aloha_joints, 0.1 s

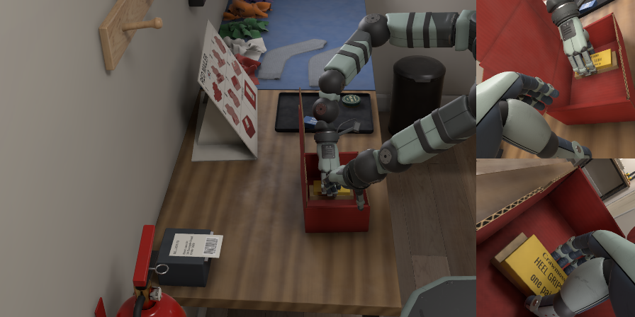R joints 85 26 75 86 41 -15 -117, 482 -18 30, 0 -1 -100, 0 100 -1, 50, tips 13 8 104, 17 71 105, 4 71 105, -10 70 102. L joints 138 39 11 112 -7 -21 -70, 465 181 150, -10 -16 -98, -57 82 -7, 69, tips 12 2 105, 17 -80 106, 3 -80 105, -10 -81 102. Torso joints 714. Base. Camera 634 1405 1105, 5 -82 -57, -100 -3 -5
[2.408, 0.678, 0.184, 1.960, -0.123, -0.358, -1.220, 0.86, 0.012, 0.002, 0.105, 0.017, -0.080, 0.106, 0.003, -0.080, 0.105, -0.010, -0.081, 0.102, 1.491, 0.460, 1.310, 1.501, 0.707, -0.260, -2.043, 0.62, 0.013, 0.008, 0.104, 0.017, 0.071, 0.105, 0.004, 0.071, 0.105, -0.010, 0.070, 0.102, 0.714, 0.000, 0.000, 0.000]

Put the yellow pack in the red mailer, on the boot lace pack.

[2.408, 0.678, 0.184, 1.960, -0.123, -0.358, -1.220, 0.86, 0.013, 0.002, 0.105, 0.017, -0.080, 0.106, 0.003, -0.081, 0.106, -0.010, -0.080, 0.102, 1.492, 0.460, 1.310, 1.502, 0.707, -0.259, -2.041, 0.77, 0.013, 0.001, 0.104, 0.017, 0.077, 0.105, 0.004, 0.076, 0.105, -0.010, 0.077, 0.102, 0.714, 0.000, 0.000, 0.000]
